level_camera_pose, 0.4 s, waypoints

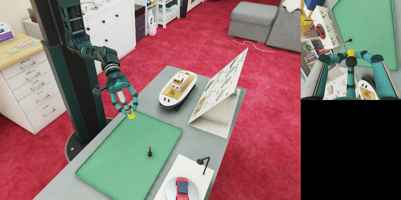R -80 554 574, 38 82 -44, -7 50 87, 22, tips 0 -18 152, 17 10 152, -17 10 152. Base. Camera 1516, 1 66 75, 100 -1 0
R480639394538582456493550587022t500500500i500500500m500500500 B500500500

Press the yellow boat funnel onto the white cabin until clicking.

R503634421552575458491554584007t500517492i479488488m521487487
